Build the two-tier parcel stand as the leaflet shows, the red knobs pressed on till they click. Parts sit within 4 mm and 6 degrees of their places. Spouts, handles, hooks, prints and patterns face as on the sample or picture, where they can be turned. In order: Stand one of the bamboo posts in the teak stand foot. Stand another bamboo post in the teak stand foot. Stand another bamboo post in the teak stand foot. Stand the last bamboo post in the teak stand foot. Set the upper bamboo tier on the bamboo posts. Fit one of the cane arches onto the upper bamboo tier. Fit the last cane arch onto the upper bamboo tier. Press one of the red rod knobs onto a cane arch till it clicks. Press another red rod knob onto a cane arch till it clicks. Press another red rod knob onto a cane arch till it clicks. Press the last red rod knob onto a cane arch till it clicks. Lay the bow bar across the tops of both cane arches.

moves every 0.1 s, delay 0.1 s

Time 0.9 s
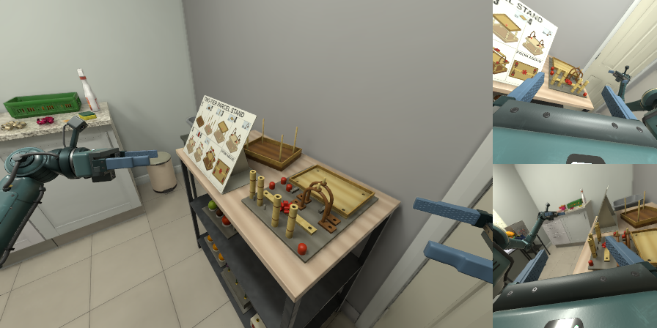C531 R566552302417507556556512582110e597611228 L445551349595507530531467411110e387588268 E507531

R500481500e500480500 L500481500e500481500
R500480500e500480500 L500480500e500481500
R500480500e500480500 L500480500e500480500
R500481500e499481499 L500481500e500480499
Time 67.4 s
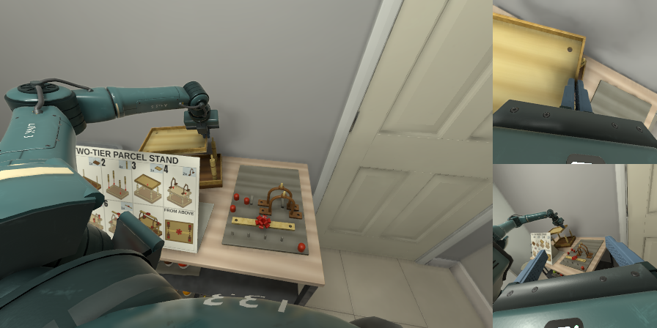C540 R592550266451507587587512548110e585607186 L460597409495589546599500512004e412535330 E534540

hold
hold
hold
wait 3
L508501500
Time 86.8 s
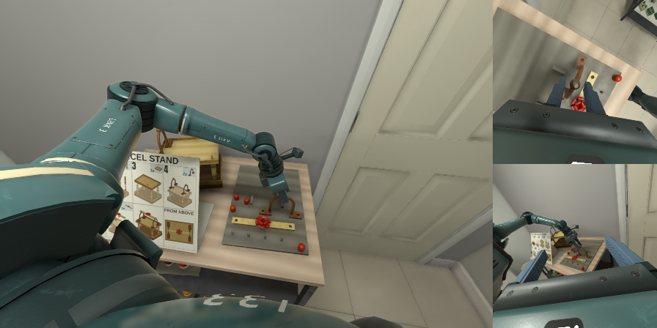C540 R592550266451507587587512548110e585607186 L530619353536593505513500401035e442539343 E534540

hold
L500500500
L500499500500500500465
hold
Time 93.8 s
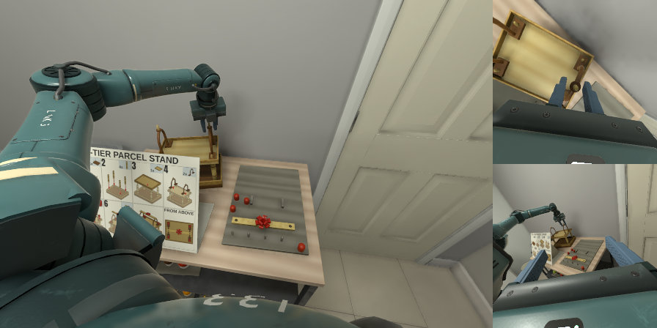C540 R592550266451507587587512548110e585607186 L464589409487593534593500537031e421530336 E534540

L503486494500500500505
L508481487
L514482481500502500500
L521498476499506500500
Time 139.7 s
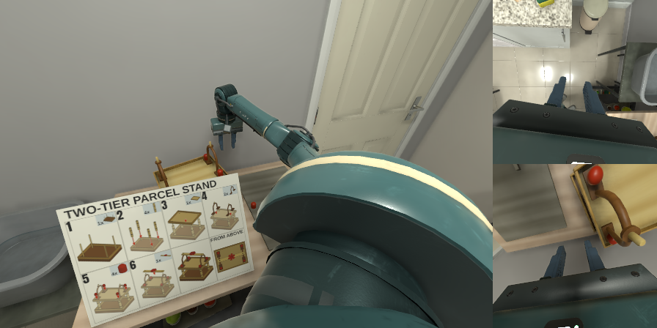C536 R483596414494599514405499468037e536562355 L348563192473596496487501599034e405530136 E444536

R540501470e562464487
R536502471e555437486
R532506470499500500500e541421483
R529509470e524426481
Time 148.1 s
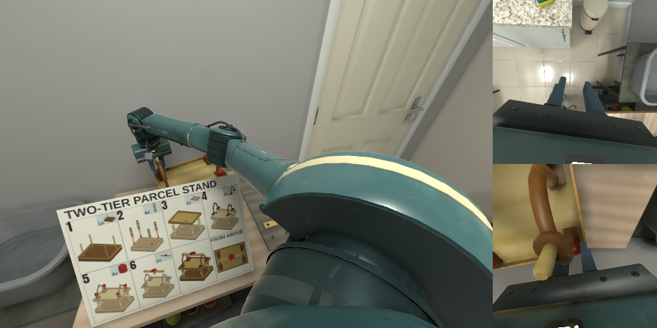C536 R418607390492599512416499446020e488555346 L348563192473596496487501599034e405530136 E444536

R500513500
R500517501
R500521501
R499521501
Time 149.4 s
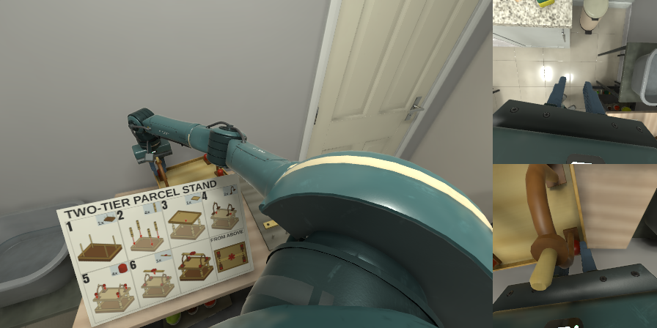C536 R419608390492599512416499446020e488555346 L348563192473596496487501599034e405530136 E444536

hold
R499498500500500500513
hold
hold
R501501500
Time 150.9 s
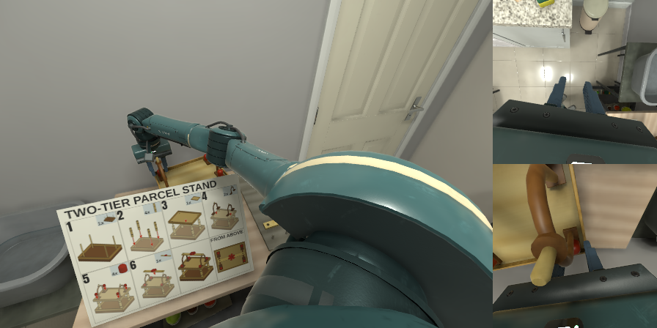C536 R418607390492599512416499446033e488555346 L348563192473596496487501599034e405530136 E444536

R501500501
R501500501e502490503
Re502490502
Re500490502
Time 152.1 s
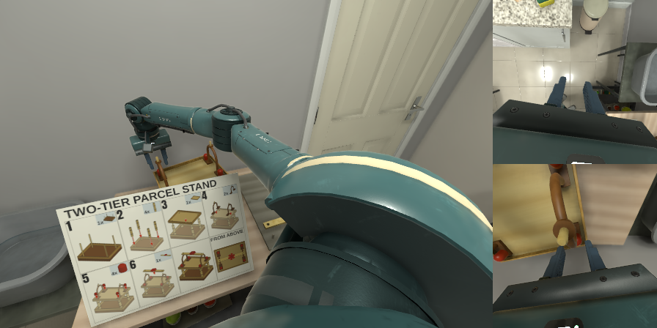C536 R421597390492599512416499446038e491546349 L348563192473596496487501599034e405529136 E444536

R523469513497514501500
R531471515497517501500
R538472514497518501500
R545477507496518501500
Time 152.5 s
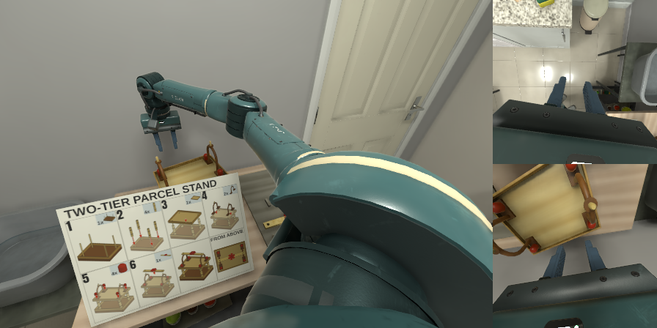C536 R432583395492599509406496465038e499539353 L348563192473596496487501599034e405529136 E444536

R550484501496518501500
R553490496496518501500
R553495492496517501500
R553499489496517500500
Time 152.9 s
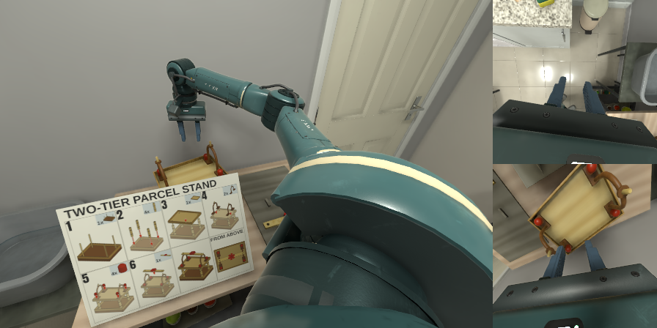C536 R455576395492600506401492493038e520538358 L348563192473596496487501599034e405529136 E444536

R553500488496517500500
R553500487497516501500
R553501487497516501500
R553501487496516501500
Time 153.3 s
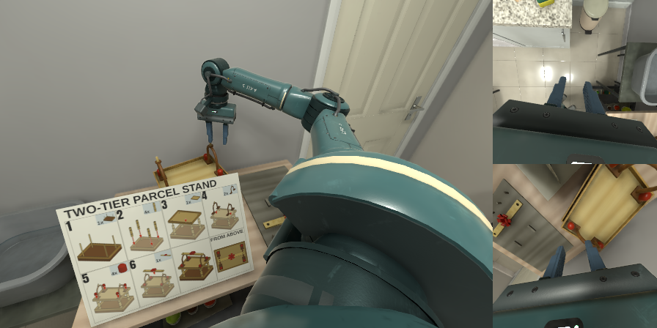C536 R478576390492600504402491518038e545539356 L348563192473596496487501599034e405529136 E444536

R553501487496516501500
R553503487496517501500
R552505487496517501500
R548510486496517501500
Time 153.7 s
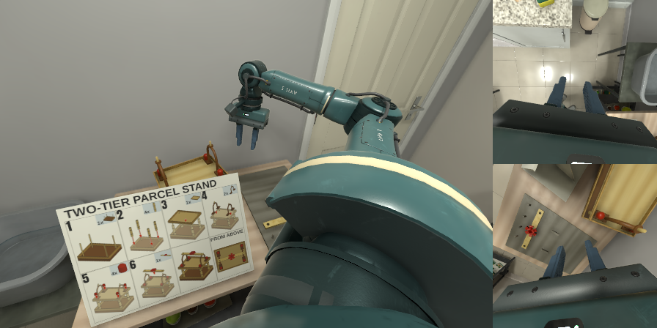C536 R502577384490599500410491543038e567539348 L348563192473596496487501599034e405529136 E444536

R544517484496518501500e537499470
R539524483496518501500e532500470
R533530482496518501500e528499470
R527538482496518501500e523500473
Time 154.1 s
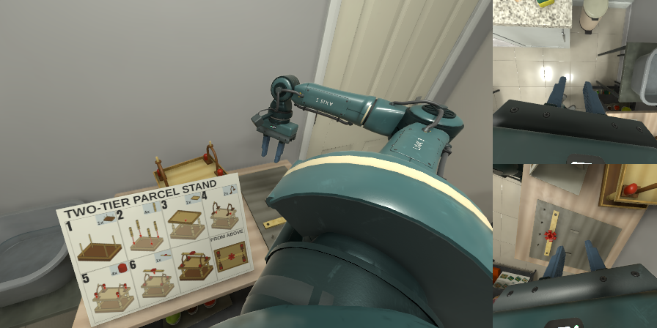C536 R521586377488599498426492567038e584539334 L348563192473596496487501599034e405530136 E444536

R522544481497518500500
R516547481497518500500
R512549481497517501500
R511549482497516501500e506500491
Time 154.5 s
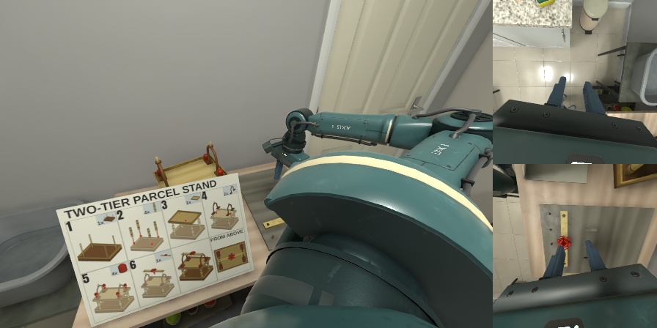C536 R530606369486599496447496585038e592538324 L348563192473596496487501599034e405530136 E444536

R510546483497515501500e503504495
R507538487498512501500
R504529491499508500500
R501523495
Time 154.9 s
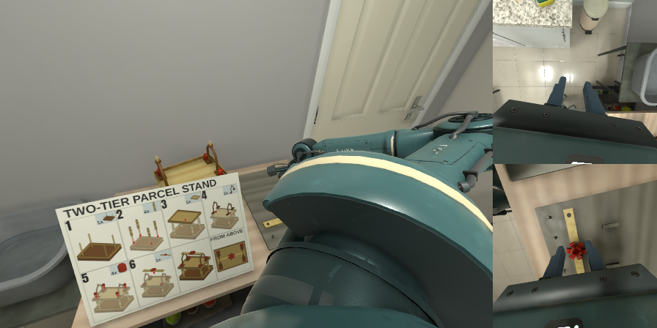C536 R533624363483598495466499594038e594538321 L348562192473596496487501599034e405529136 E444536

R499518498
R499510499
hold
hold
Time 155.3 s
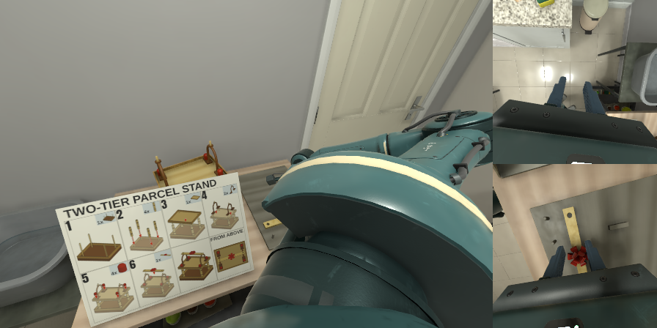C536 R533631362483598495467499594038e592538324 L348562192473596496487501599034e405529136 E444536

hold
R500500500
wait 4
R498507500e495496509 Le501494499
R496515500499501500500
R496521500
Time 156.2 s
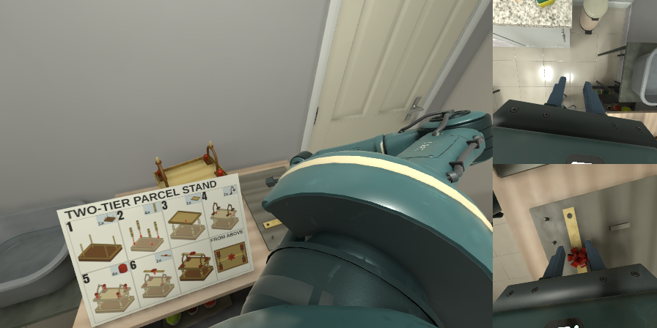C536 R532634362483598495467499594038e591539325 L348564192473596496487501599034e405530136 E444536

R496522499
R497517498
R498512499
R499506500
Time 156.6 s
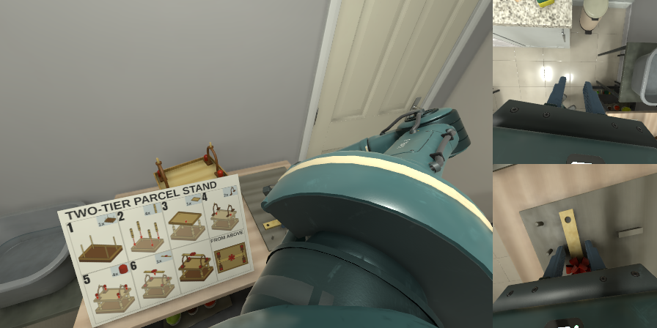C536 R530643361483598495468500595038e586539331 L348564192473596496487501599034e406530136 E444536

hold
hold
R500500500500500500462
hold
hold
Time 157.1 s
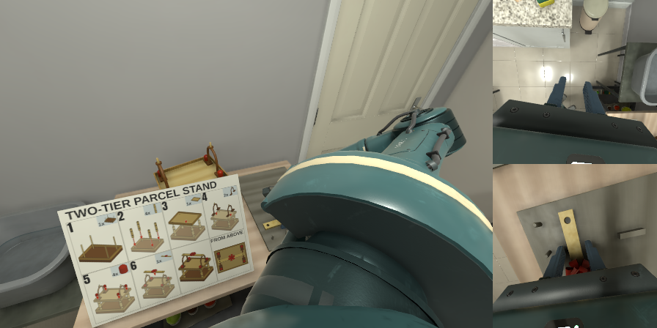C536 R530644361483598495468500595034e585540332 L348564192473596496487501599034e406529136 E444536

hold
hold
hold
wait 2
R500493500
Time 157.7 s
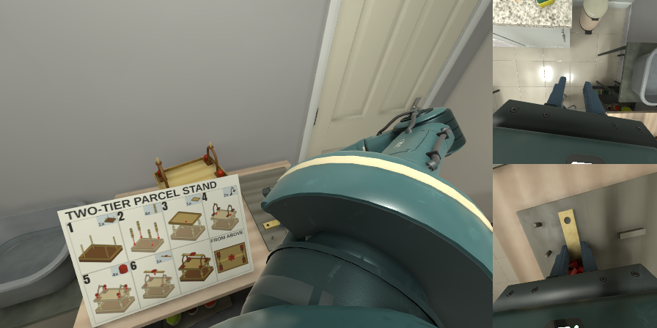C536 R530644361483598495468500595022e585540333 L348564192473596496487501599034e406529136 E444536

R500485500
R500476500e513500485
R498468501e513498482
R492459502500499501500e509496486
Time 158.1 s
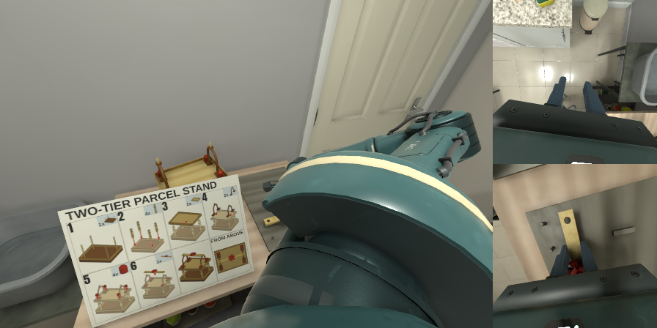C536 R530636361483598495468499595022e589540329 L348564192473596496487501599034e406530136 E444536

R487454503500498500500e507496490
R483452505500497500500e502500496
R481452505e499501501
R481453505499498500500e495501506
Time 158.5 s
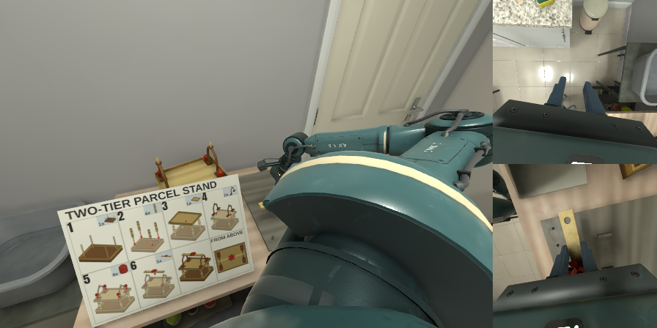C536 R524615363483598495465499594022e592538324 L348564192473596496487501599034e406529136 E444536

R480453506499497500500e493501510
R480453506500497500500e491503512
R479453506500497500500e488502515
R478454506500497500500e484502519
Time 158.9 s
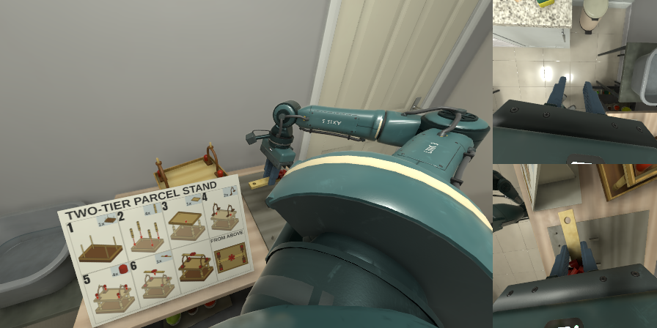C536 R516594365483598494461499592022e589539328 L348564192473596496487501599034e406529136 E444536

R476455507500497500500
R473457508500497500500
R469461509500497500500
R463468511500497500500
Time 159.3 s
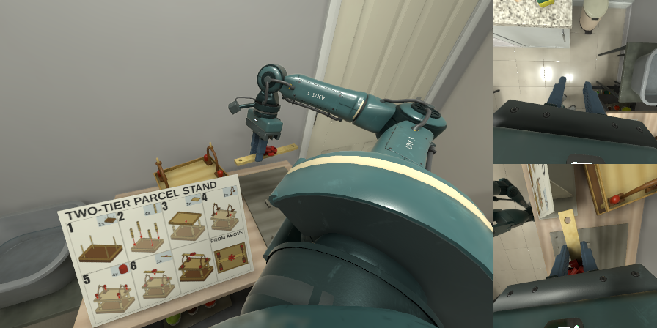C536 R505574368483598493457499590022e580539338 L348564192473596496487501599034e406530136 E444536

R458475512500497500500
R454485513500497500500
R451493513500498500500
R450499513501498500500
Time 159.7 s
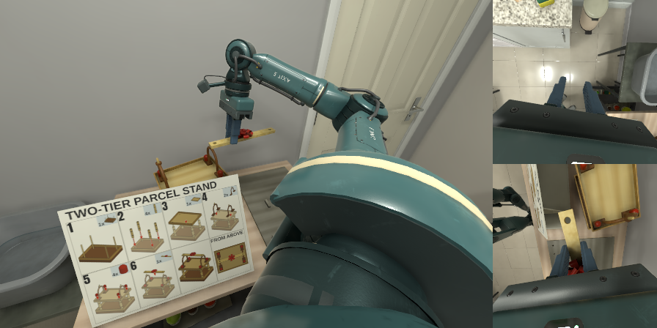C536 R486564373484598491453500588022e561538350 L348564192473596496487501599034e406530136 E444536

R450503514501497500500e455496513
R451505514501497501500
R451506514501498501500
R452509513501498500500
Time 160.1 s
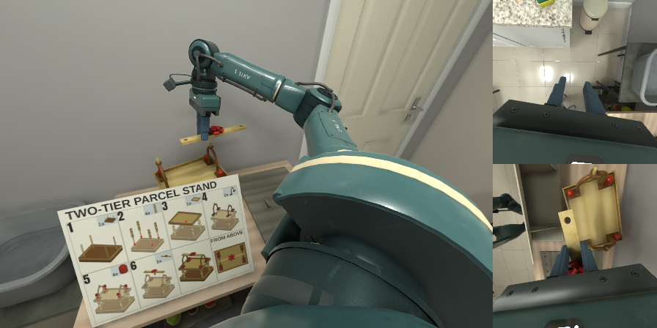C536 R464565379484598491450500586022e540537357 L348564192473596496487501599034e406530136 E444536

R453511513501497500500
R460514512
R469516509501498501500
R483517506
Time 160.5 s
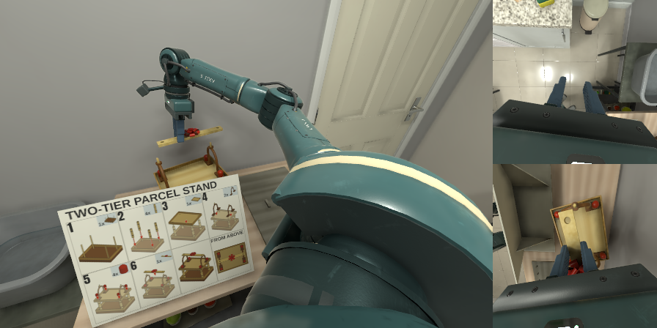C536 R444570384485598490447500584022e519537358 L348564192473596496487501599034e406529136 E444536

R493516503
R499510502
hold
hold
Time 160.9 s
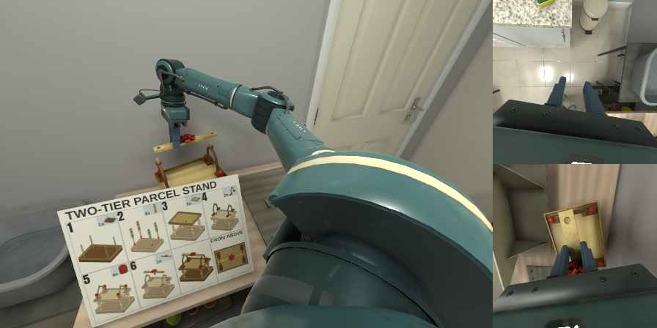C536 R441576385484598491446499584022e515539357 L348564192473596496487501599034e406529136 E444536

hold
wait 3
R496504497499500499500
R493508494
R493510494499500499500
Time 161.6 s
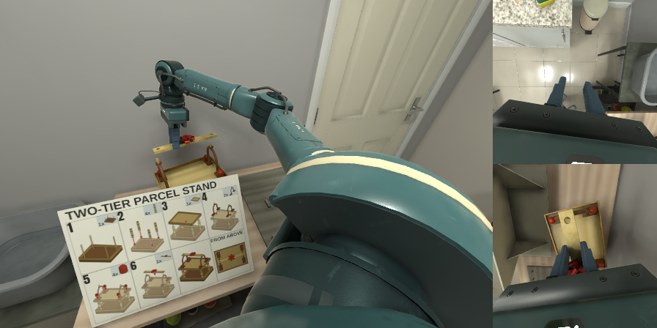C536 R440577384485598490446500584022e514539357 L348564192473596496487501599034e405529136 E444536

R495509495
R497508497
R499508499
R500509500
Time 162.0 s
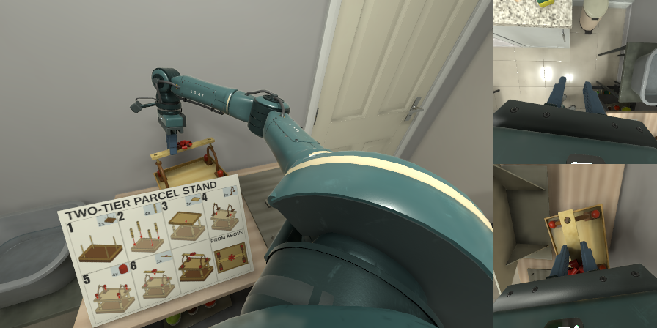C536 R438581383485598489446501584022e512541357 L348564192473596496487501599034e406529136 E444536

R500509500
R500509500
R500508501
R501505501
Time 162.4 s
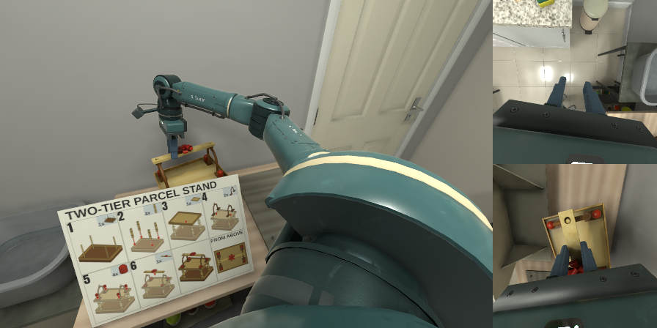C536 R438585383485598489446501584022e513542357 L348564192473596496487501599034e406529136 E444536

hold
hold
hold
R500500500500501500513
hold
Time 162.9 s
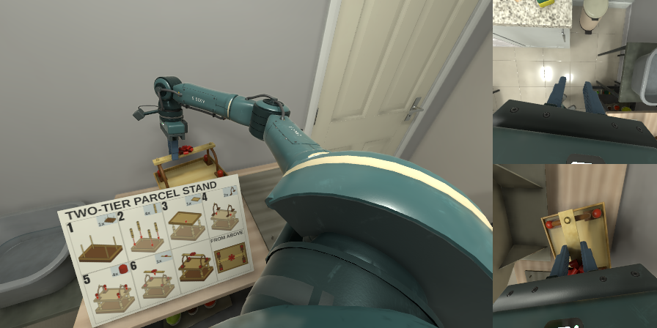C536 R438586383485598489446501584022e513543357 L348564192473596496487501599034e406529136 E444536

R500500500500500500500
hold
R500496500
R501487501
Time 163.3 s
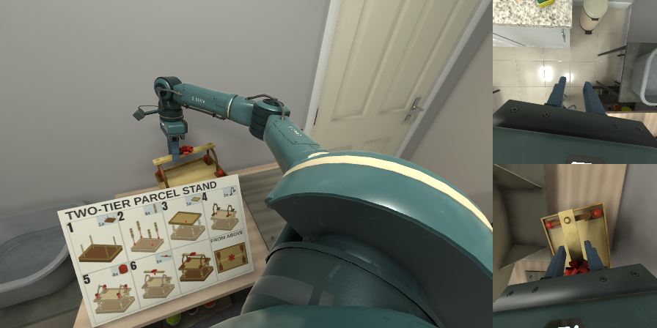C536 R438586383486598490446501584035e513543357 L348564192473596496487501599034e406529136 E444536

R504476501
R509467498
R517466489
R525473475
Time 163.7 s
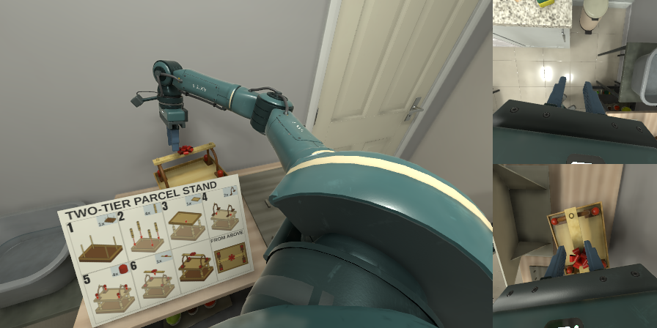C536 R441574382485598490446501584035e514539357 L348564192473596496487501599034e406529136 E444536

R530481467
R531486465
R526491469
R519495478
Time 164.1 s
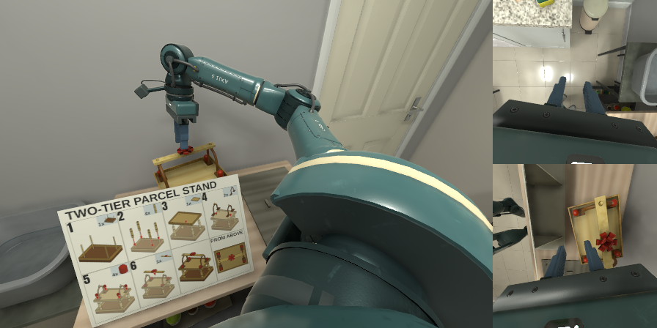C536 R454566368485598490446500584035e529538358 L348564192473596496487501599034e405529136 E444536

R511497487
hold
R500500499
hold
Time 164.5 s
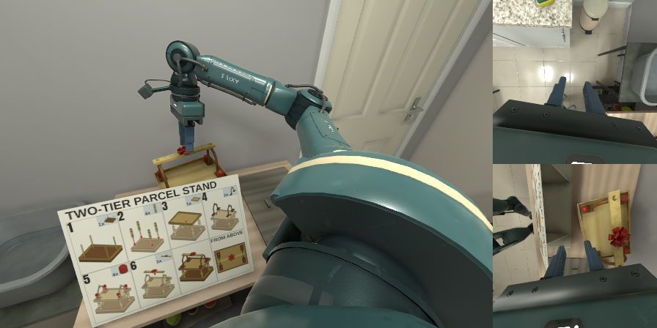C536 R458565364485598490446501584035e535538358 L348564192473596496487501599034e406529136 E444536

hold
hold
hold
hold
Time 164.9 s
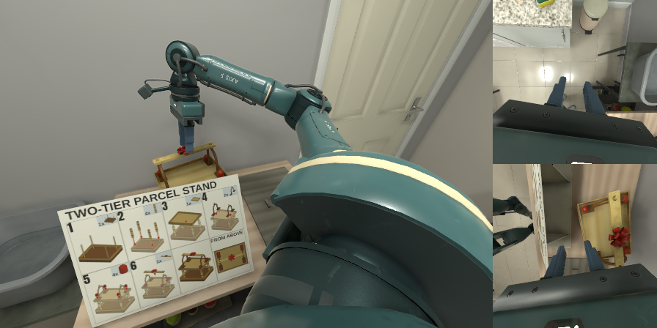C536 R458565363485598490446501584035e535538358 L348564192473596496487501599034e406529136 E444536

hold
hold
hold
hold
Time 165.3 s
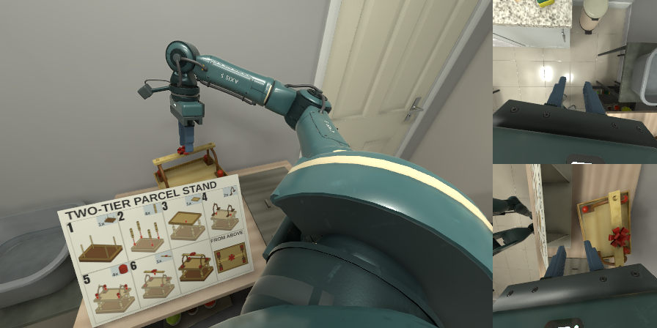C536 R458565363485598490446501584035e535538358 L348564192473596496487501599034e406529136 E444536

done
